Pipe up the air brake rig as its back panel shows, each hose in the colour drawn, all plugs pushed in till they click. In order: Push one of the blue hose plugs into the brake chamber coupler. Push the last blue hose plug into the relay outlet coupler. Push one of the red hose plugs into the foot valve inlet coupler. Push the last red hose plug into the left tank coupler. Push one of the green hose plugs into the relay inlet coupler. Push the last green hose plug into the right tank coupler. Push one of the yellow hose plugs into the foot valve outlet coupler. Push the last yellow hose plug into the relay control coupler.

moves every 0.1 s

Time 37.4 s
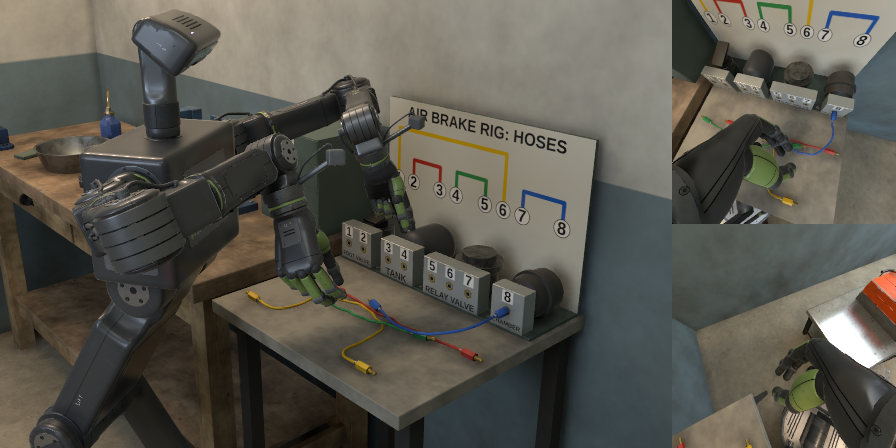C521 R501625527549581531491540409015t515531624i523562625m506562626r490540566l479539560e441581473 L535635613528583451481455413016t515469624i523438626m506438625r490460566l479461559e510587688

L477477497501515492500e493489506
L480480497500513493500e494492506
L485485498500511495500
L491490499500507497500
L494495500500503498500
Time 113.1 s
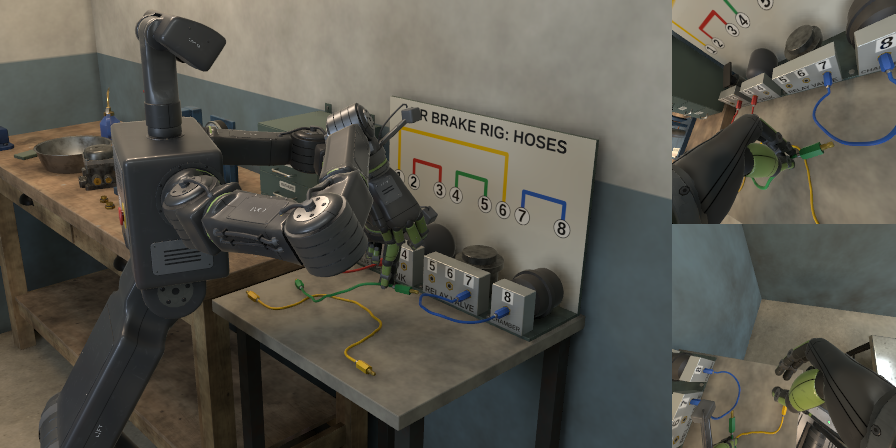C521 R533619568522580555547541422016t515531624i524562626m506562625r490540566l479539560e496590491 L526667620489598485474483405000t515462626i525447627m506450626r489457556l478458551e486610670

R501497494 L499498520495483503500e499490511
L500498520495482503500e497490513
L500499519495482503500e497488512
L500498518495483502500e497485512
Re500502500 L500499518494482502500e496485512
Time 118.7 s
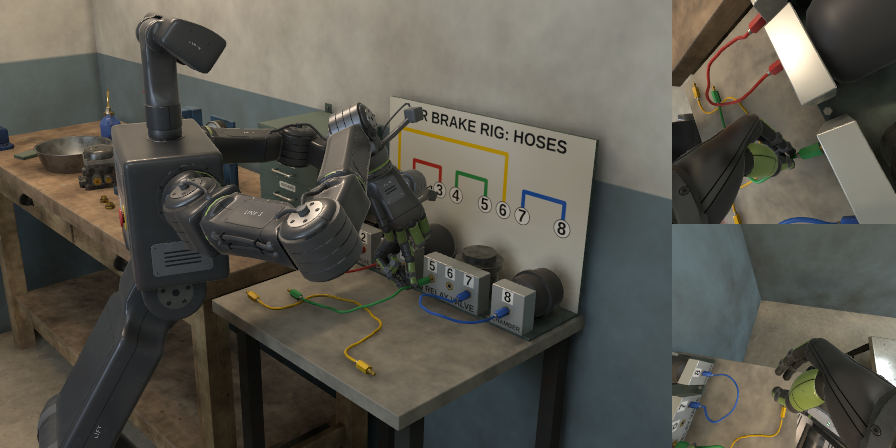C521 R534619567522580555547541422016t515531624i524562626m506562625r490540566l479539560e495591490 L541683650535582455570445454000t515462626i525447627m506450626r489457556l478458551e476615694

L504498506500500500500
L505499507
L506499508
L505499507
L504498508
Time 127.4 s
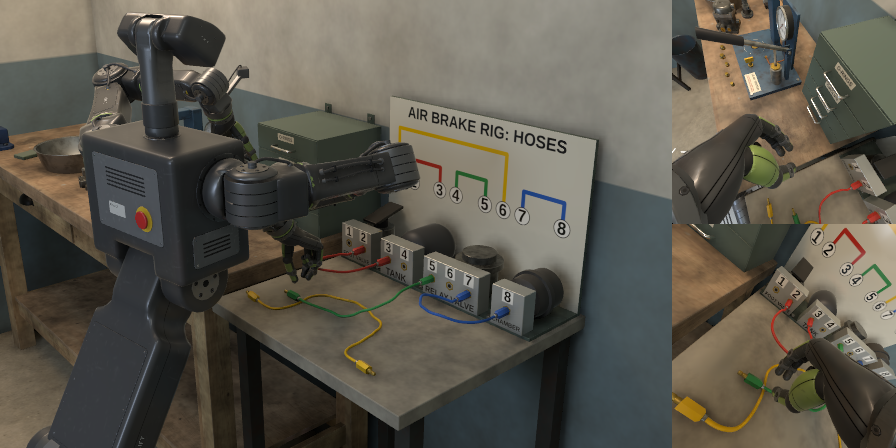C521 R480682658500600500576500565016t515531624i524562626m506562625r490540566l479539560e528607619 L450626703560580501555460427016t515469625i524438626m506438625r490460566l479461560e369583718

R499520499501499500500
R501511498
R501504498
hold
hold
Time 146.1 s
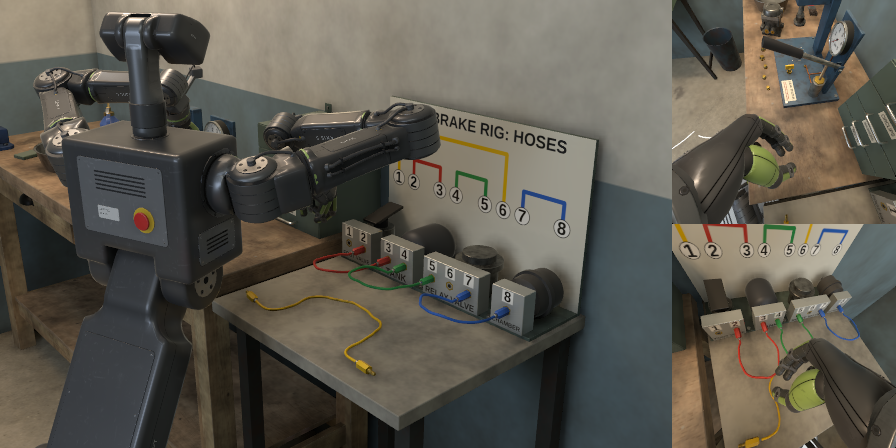C521 R485646663475592531596527497016t515531625i523562625m506563625r490540566l479539560e537586611 L422625704559580514569460440016t515469625i524438626m506438625r490460566l479461560e341583702

R475532496492486493500e482507536
R475531494493485493500
R475532491494485493500
R476532490494486492500
R476532489494486491500
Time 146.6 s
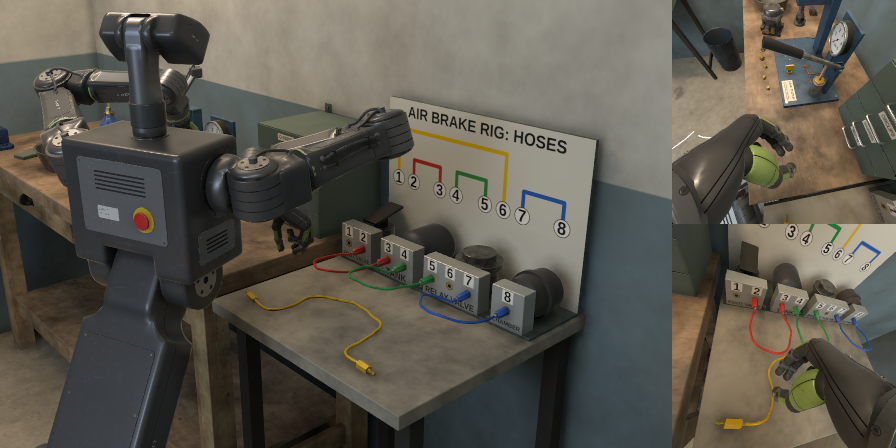C521 R473663660481597514597516518016t515531625i523562625m506563625r490540566l479539560e525593631 L422625704559580514569460440016t515469625i524438626m506438625r490460566l479461560e341583702

R476532490495485491500
R474533491496485491500
R474533493496486491500
R476529494497489493500
R480523495498492495500
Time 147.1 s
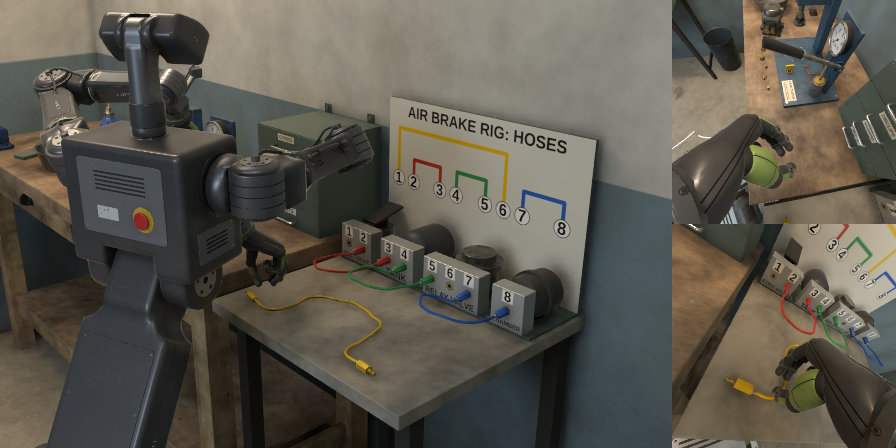C521 R459683655498600501590502544016t515531625i523562625m506563625r490540566l479539560e505605647 L422625704559580514569460440016t515469625i524438626m506438625r490460566l479461560e341583702

R487514496
R493507498500498500500
R497503498
R500500498500500500500
hold
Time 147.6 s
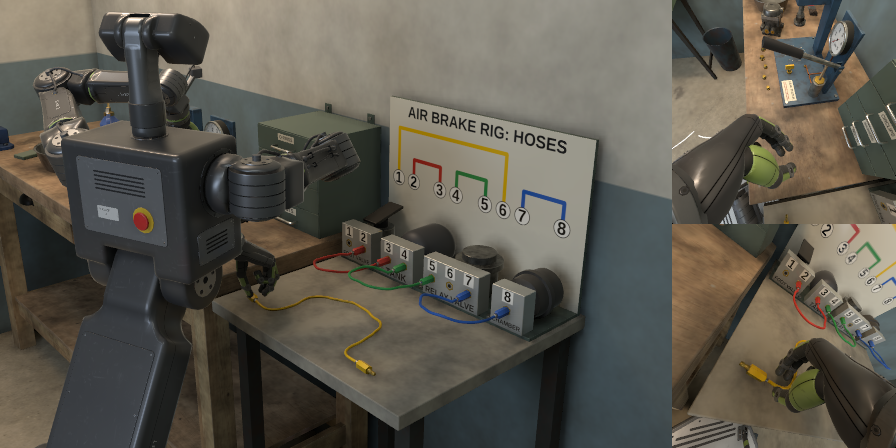C521 R455688654500600500588500548016t515531625i523562625m506563625r490540566l479539560e500609650 L422625704559580514569460440016t515469625i524438626m506438625r490460566l479461560e341583702

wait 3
R501499499
hold
R501499499
hold
hold
R501504498
R502509498501501500500
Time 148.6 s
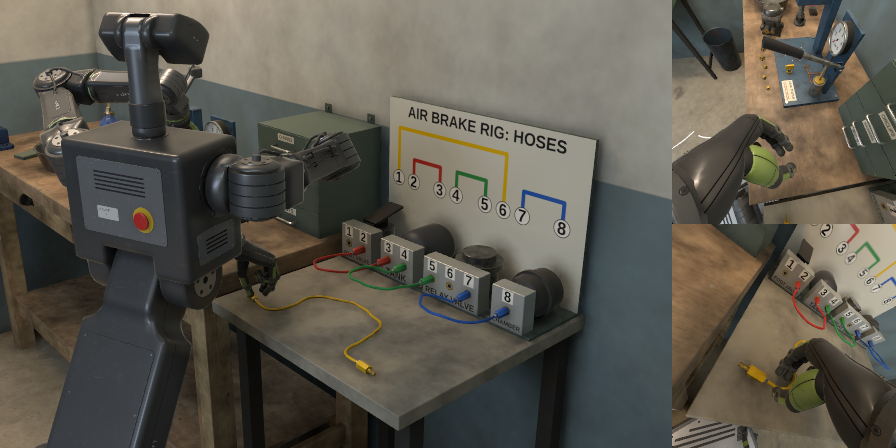C521 R456688654500600500588500548016t515531625i523562625m506563625r490540566l479539560e500609650 L422625704559580514569460440016t515469625i524438626m506438625r490460566l479461560e341583702

R502512498
R501512499
R501510499
R501506499
R500503498
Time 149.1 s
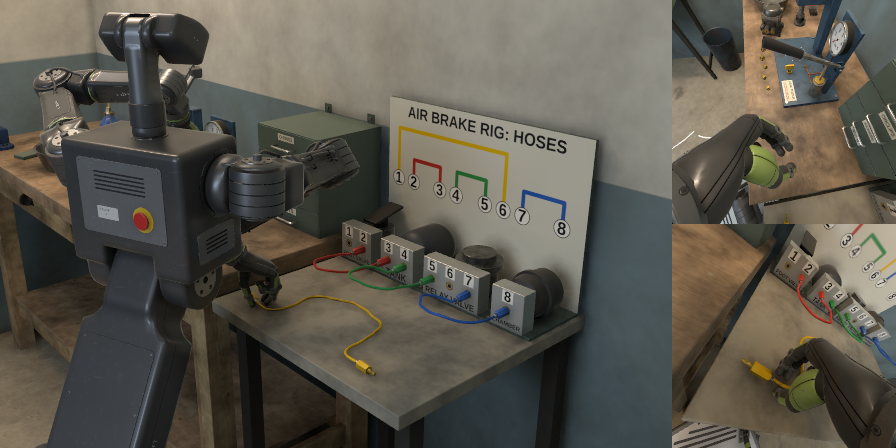C521 R456694654500600500588500547016t515531625i523562625m506563625r490540566l479539560e499613650 L422625704559580514569460440016t515469625i524438626m506438625r490460566l479461560e341583702

hold
hold
hold
Rt500505500i500496500m500495500
hold
Ri500496500m500495500
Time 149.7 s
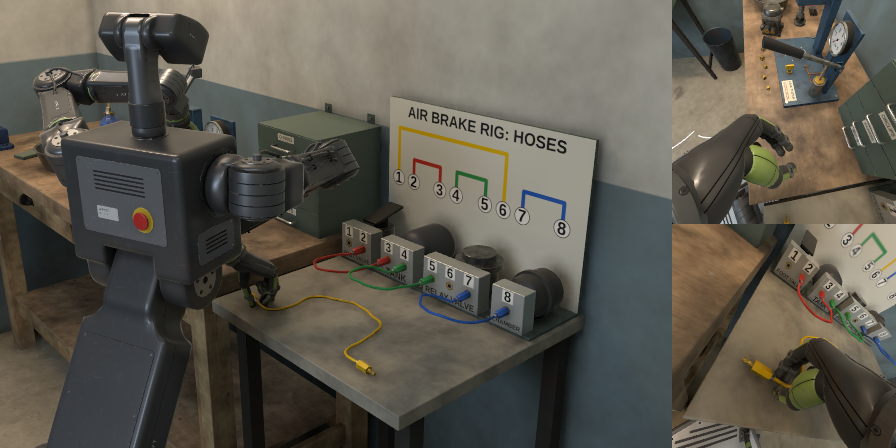C521 R456694654500600500588500547009t515534625i523559625m506558625r490540566l479539560e499613650 L422625704559580514569460440016t515469625i524438626m506438625r490460566l479461560e341583702

Rt500506500i500496501m500495500
Rt500506500i500496501m500495500
Rt500507500i500495500m500494500
Rt500509499i500492499m500494499
Rt500510499i500492499m500493499
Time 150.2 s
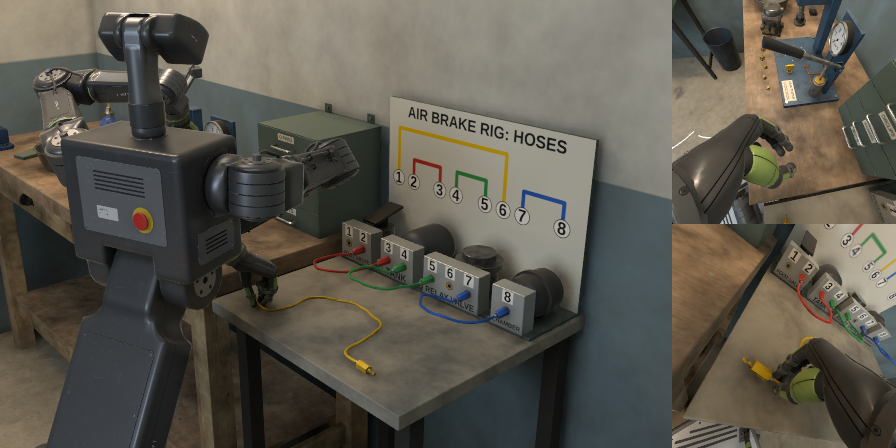C521 R456694654500600501588500547003t515536626i524554627m506554627r490540566l479539560e499613650 L422625704559580514569460440016t515469625i524438626m506438625r490460566l479461560e341583702

Rt500506498i500492498m500492498
Rt501517494i498492497m499492496
Rt503539484i494482492m498482490r500501498l500500498
Rt507555470i491475487m497475483r500500497
Rt508558466i490473486m497473482l501500497
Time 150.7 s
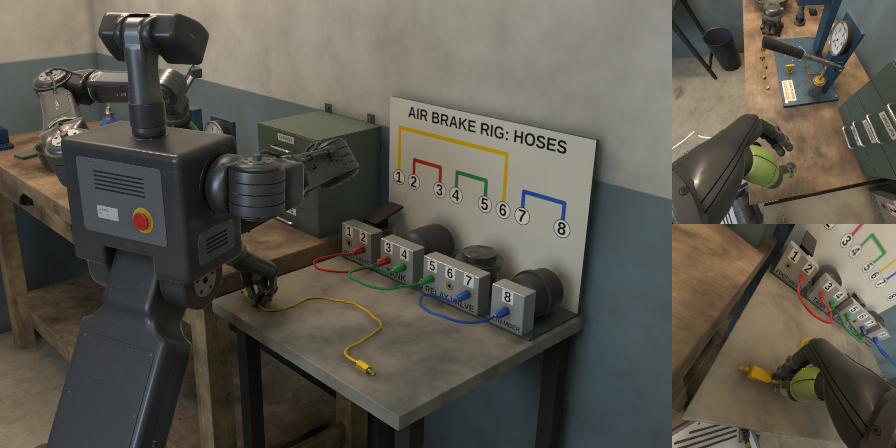C521 R456694654500600500588500547000t515538626i524552626m506553627r490540564l479539558e499613650 L422625704559580514569460440016t515469625i524438626m506438625r490460566l479461560e341583702

Ri491471485r500500497
Rr500500497l501501498
Rl500500498
Rr500500497l500500498
R504497501500501500500l500500498
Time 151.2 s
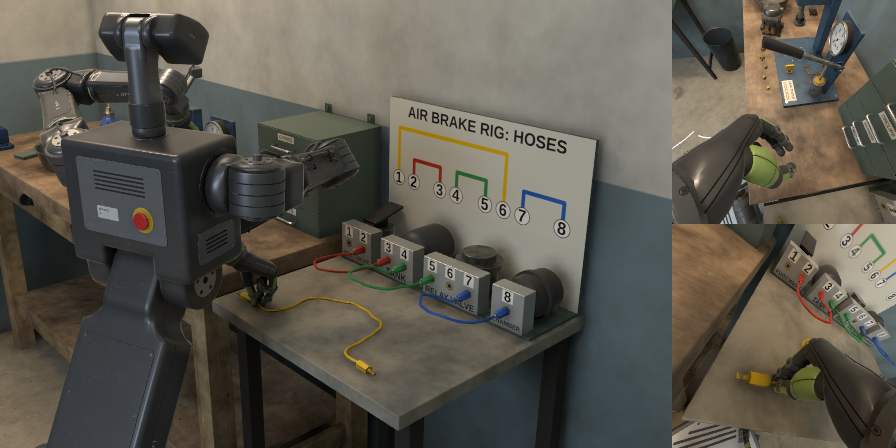C521 R456694654500600500588500547000t515538626i524551626m507553627r490540560l479540555e499613650 L422625704559580514569460440016t515469625i524438626m506438625r490460566l479461560e341583702

R510488506499503501500r500501497l500501498
R514483509498508502500l500501498
R516484509497513503500r500501498l500501498
R516489509496516504500l500501498
R514494508496517505500r499501499
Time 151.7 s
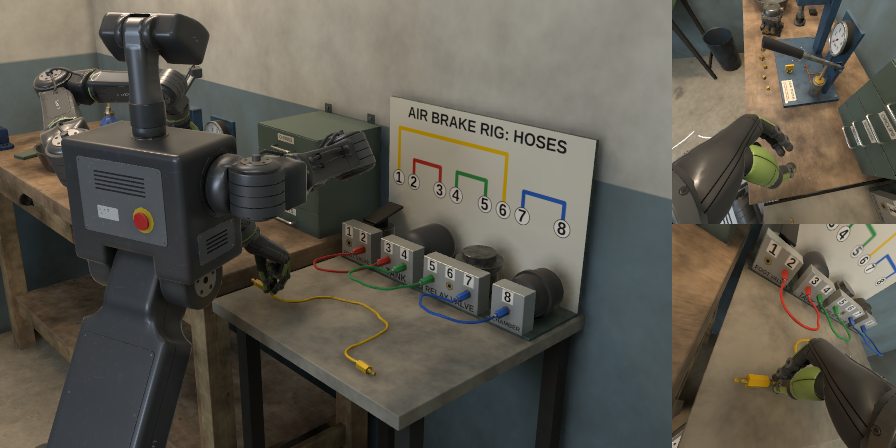C521 R464687659494600495596507527000t516538626i524551626m507553627r490541557l478541551e508607646 L422625704559580514569460440016t515469625i524438626m506438625r490460566l479461560e341583702

R512497508497517505500
R512497509497518505500r499501499
R512497509497518505500r500501499
R512498509497517506500r500502499
R512498510498517506500
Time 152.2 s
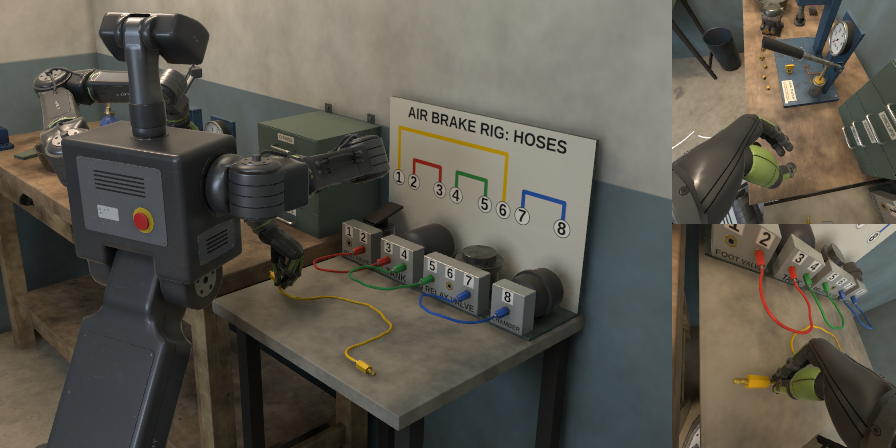C521 R469686664483598493599517497000t515538626i524550626m507553627r490542556l478542551e515608640 L422625704559580514569460440016t515469625i524438626m506438625r490460566l479461560e340583702

R512497511499517506500
R511497511499517506500
R511497511499517506500
R511497512500518506500
R511498512500518506500
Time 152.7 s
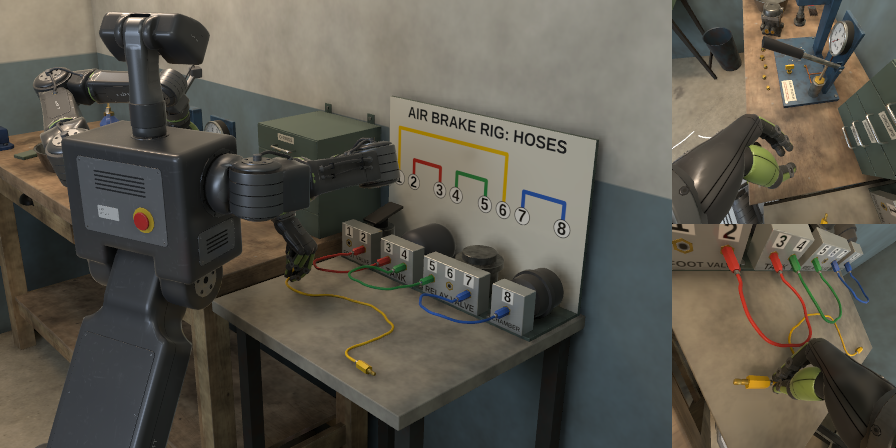C521 R475685672469595500588528462000t515538626i524550626m507553627r490543556l478542551e521610636 L422625704559580514569460440016t515469625i524438626m506438625r490460566l479461560e340583702

R510498513500517506500
R511497514501517506500
R511497514501517506500
R511498514501517506500
R511498515502518506500
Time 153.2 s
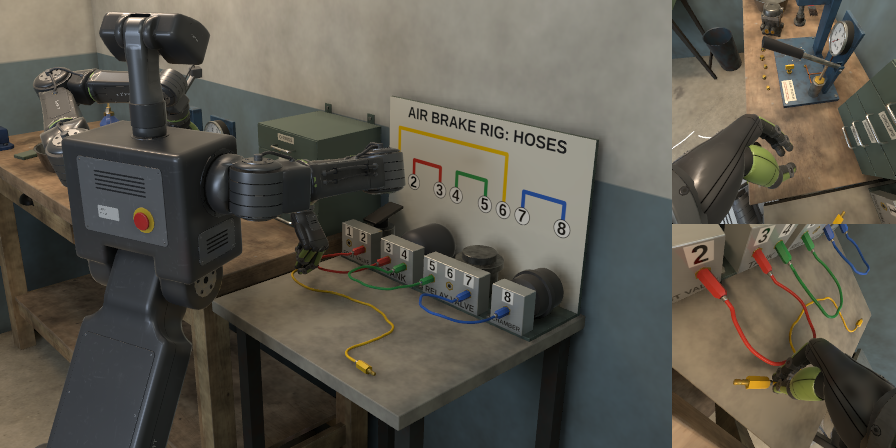C521 R481684681460591513568538437000t515538626i524550626m507553627r490543556l478542551e524612632 L422625704559580514569460440016t515469625i524438626m506438625r490460566l479461560e340583702

R510497516503518505500
R511497517503517505500
R511497517503517506500
R512498517503517506500
R513498519504517505500
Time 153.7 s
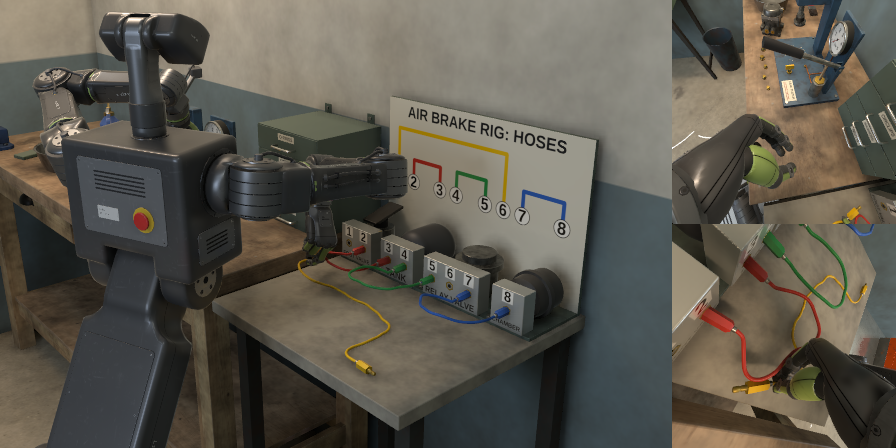C521 R486683690458586529542547422000t515538626i524550626m507553627r490543556l478542551e525614630 L422625704559580514569460440016t515469625i524438626m506438625r490460566l479461560e340583702

R514499519504516504500
R514501518503513503500
R513502514502509502500
R510502509502505501500m496472481
R507501505501503501500
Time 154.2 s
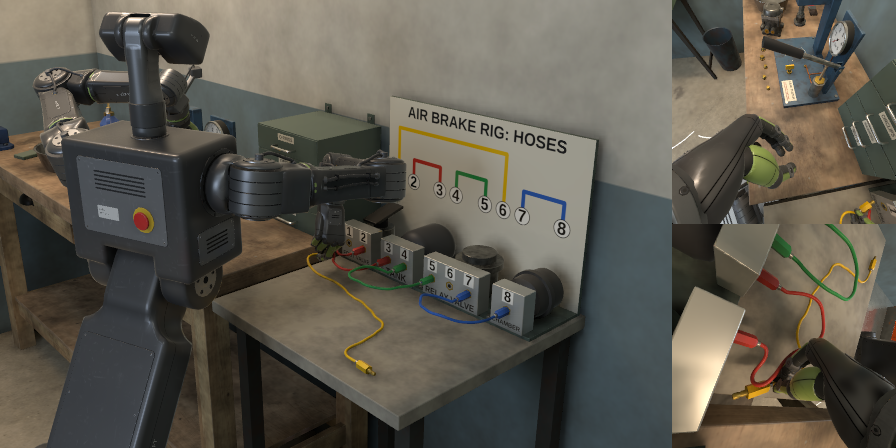C521 R492683700461582542523552418000t515538626i524550626m507553627r490543556l478542551e525616631 L422625704559580514569460440016t515469625i524438626m506438625r490460566l479461560e340583702

R503501502
hold
R501499499
hold
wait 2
R501499499500504501500
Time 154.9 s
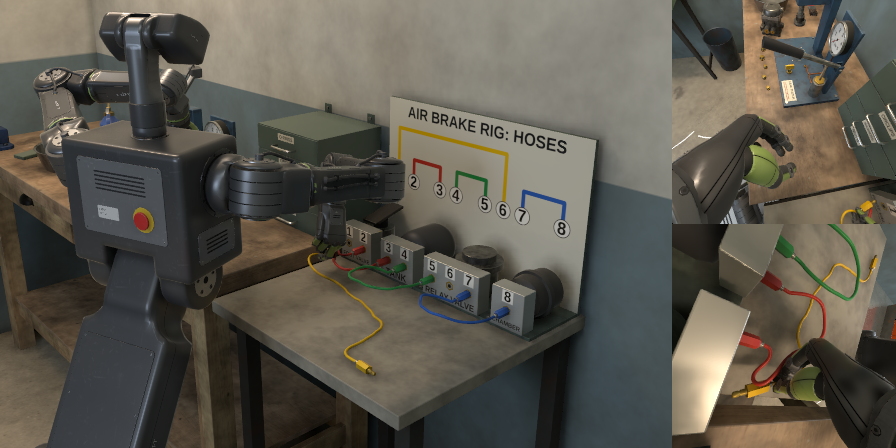C521 R493684701461582542522552418000t515538626i524550626m507553627r490543556l478542551e524616631 L422625704559580514569460440016t515469625i524438626m506438625r490460566l479461560e340583702

R501498499499508502500
R502497500498511503500
R502497500497512503500
R501497500497512504500
R501497500498512504500
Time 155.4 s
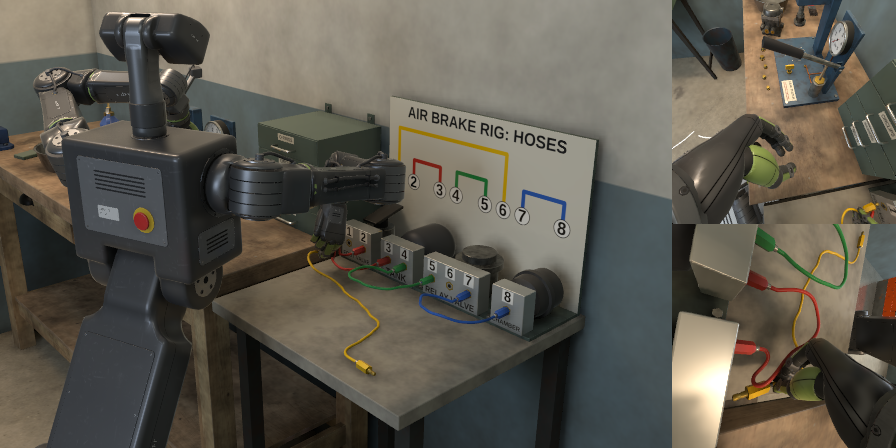C521 R493683702465582546503550413000t515538626i524550626m507553627r490543556l478542551e524617631 L422625704559580514569460440016t515469625i524438626m506438625r490460566l479461560e340583702

R501497499498510503500
R501498499498508502500
R501499499499505501500
R501499499500503501500
hold
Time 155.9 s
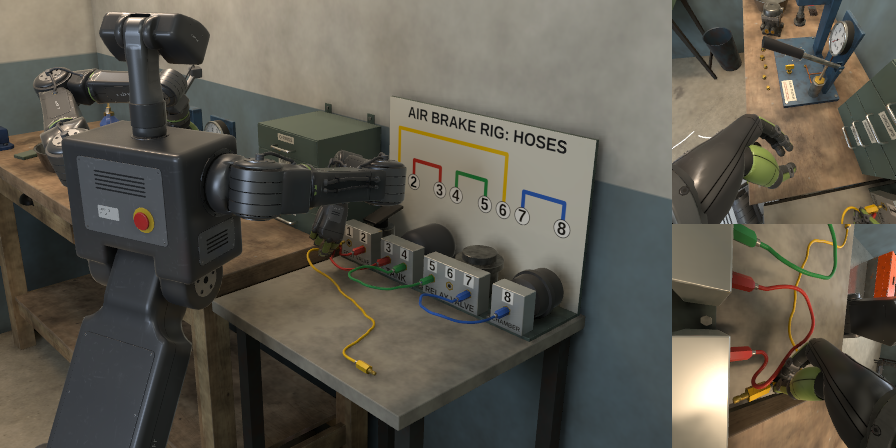C521 R494682702468582548490547412000t515538626i524550626m507553627r490543556l478542551e524617630 L422625704559580514569460440016t515469625i524438626m506438625r490460566l479461560e340583702

hold
hold
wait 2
R500499498498503502500
R499499498497504504500
R499499498497504504500
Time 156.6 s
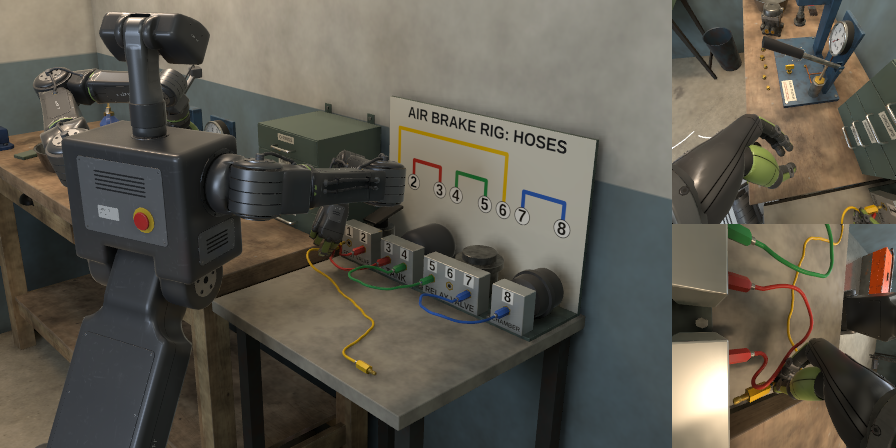C521 R493682702467582547486545412000t515538626i524550626m507553627r490543556l478542551e524618631 L422625704559580514569460440016t515469625i524438626m506438625r490460566l479461560e340583702

R500498498498504503500
R500499498498503502500
R500499498
R500499499
hold
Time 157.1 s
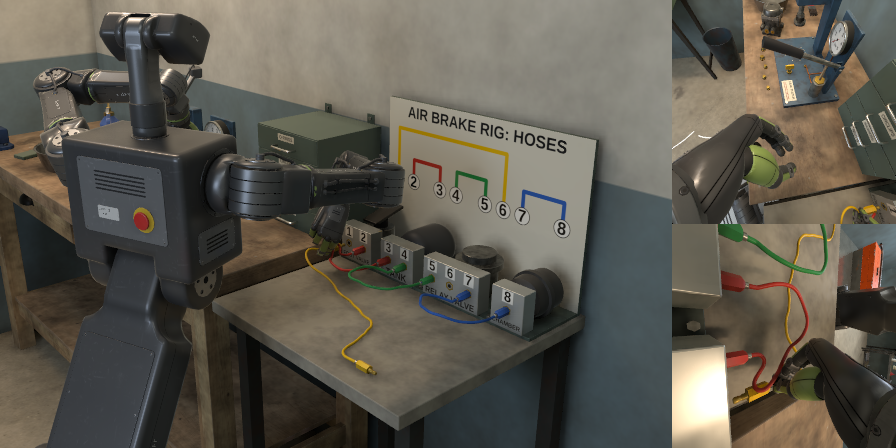C521 R493682702467582546481541411000t515538626i524550626m507553627r490543556l478542551e523618631 L422625704559580514569460440016t515469625i524438626m506438625r490460566l479461560e340583702

hold
R501499498500501501500
hold
hold
R500499499
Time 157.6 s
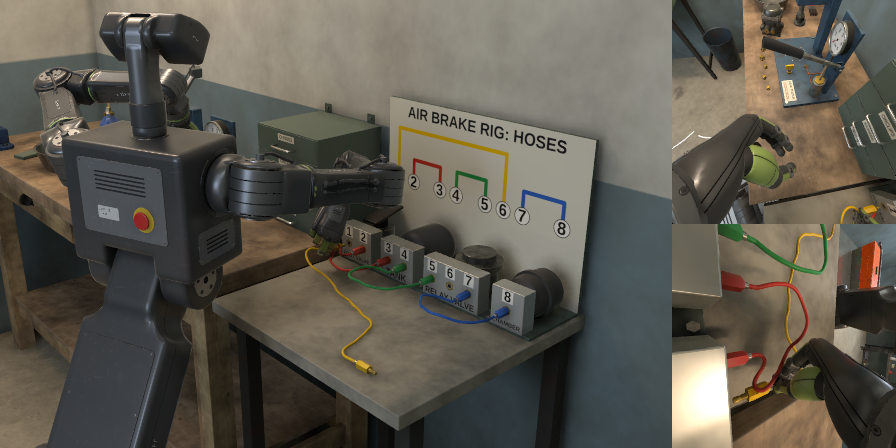C521 R493682702466582546480541411000t515538626i524550626m507553627r490543556l478542551e524619631 L422625704559580514569460440016t515469625i524438626m506438625r490460566l479461560e340583702

hold
hold
hold
hold
R502499500501500499500
R504499501
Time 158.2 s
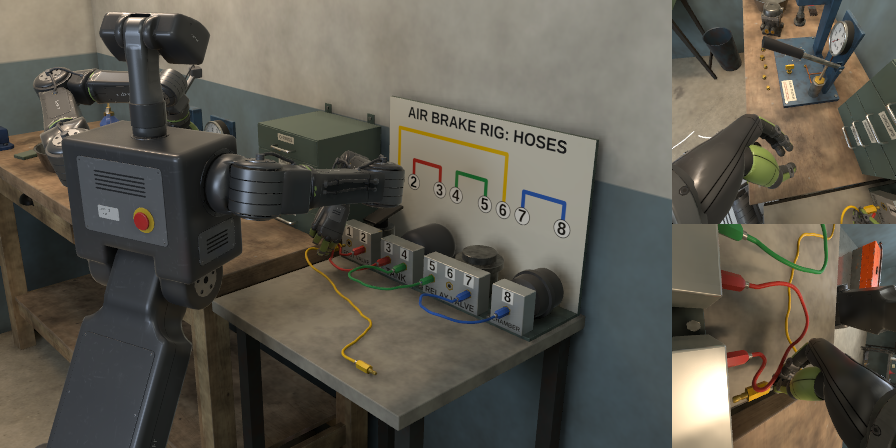C521 R493682702466582546480541411000t515538626i524550626m507553627r490543556l478542551e523619631 L422625704559580514569460440016t515469625i524438626m506438625r490460566l479461560e340583702

R504499502501501499500
R503500502501501499500
R503500502501501499500
R504500501501501499500
R505499501
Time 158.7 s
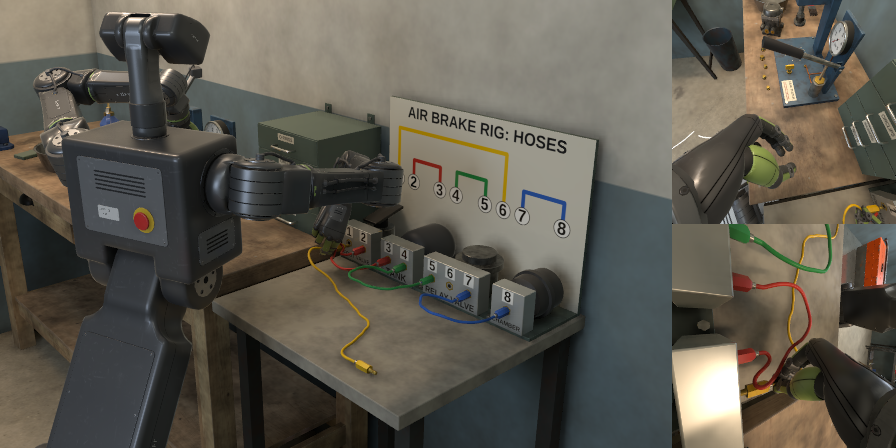C521 R495682704469582547480543412000t515538626i524550626m507553627r490543556l478542551e523618632 L422625704559580514569460440016t515469625i524438626m506438625r490460566l479461560e340583702

R505499502
R505499503
R506499503
R507499503
R509499504
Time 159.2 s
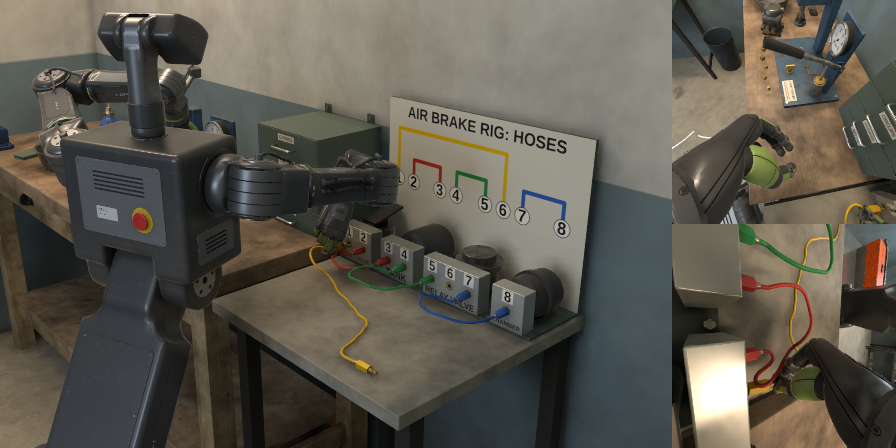C521 R496682705468582547480543412000t515538626i524550626m507553627r490543556l478542551e521618633 L422625704559580514569460440016t515469625i524438626m506438625r490460566l479461560e340583702

R511499505
R512499505
R514499505
R515500506
R517500506t508555466
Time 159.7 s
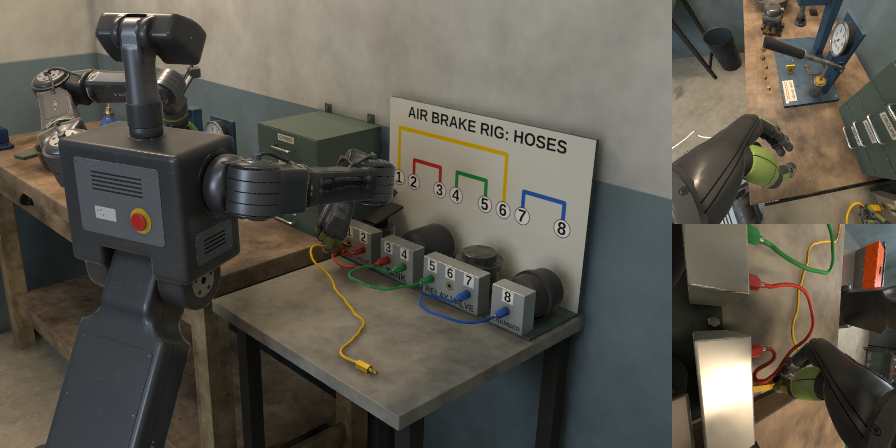C521 R496682707467582546481542411000t515539626i524550626m507553627r490543556l478542551e520618635 L421625703559580514569460440016t515469625i524438626m506438625r490460566l479461560e341583702

R519500506
R520500507
R521501508
R523501508
R503501501500500500500
